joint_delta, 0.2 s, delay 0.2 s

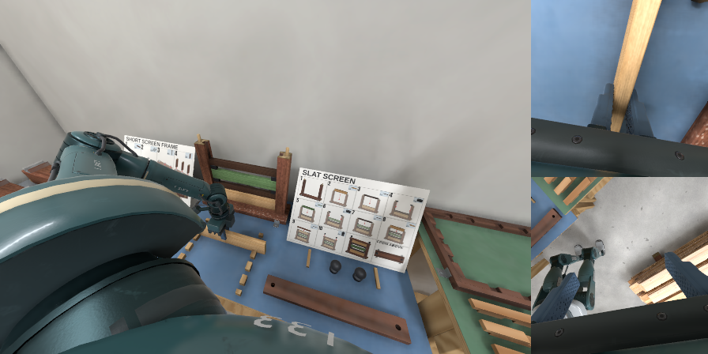R joints -2 119 26 91 -58 110 -166, 349 -443 545, 0 0 -100, 0 -100 0, 110. L joints 66 85 -110 107 -108 49 -37, 294 446 50, 0 0 -100, 91 41 0, 16. Torso joints 448. Base. Head 42 38. Camera 94 57 649, 59 53 -61, 67 -75 0

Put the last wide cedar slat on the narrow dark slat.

R501499500500499501500500 L508513509515504516496484 B500500500 E499500
